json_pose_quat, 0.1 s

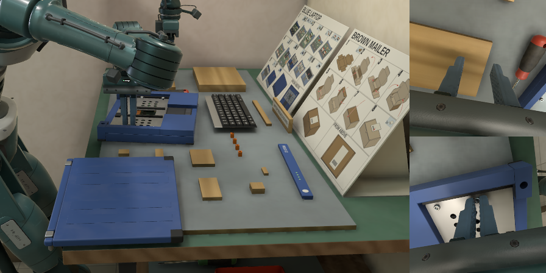R 295 -85 54, 0 -2 -100, -96 27 -1, 7. L 472 305 113, 0 0 -100, -14 -99 0, 39. Base. Camera 151 -1304 506, 25 90 -37, 97 -25 3
{"right": {"position": [0.295, -0.085, 0.054], "rotation": [0.004, 0.604, -0.797, 0.008], "gripper": 0.007}, "left": {"position": [0.472, 0.305, 0.113], "rotation": [0.002, 0.998, -0.068, 0.002], "gripper": 0.039}, "base": [0.000, 0.000, 0.000]}

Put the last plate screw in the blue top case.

{"right": {"position": [0.296, -0.085, 0.050], "gripper": 0.000}}
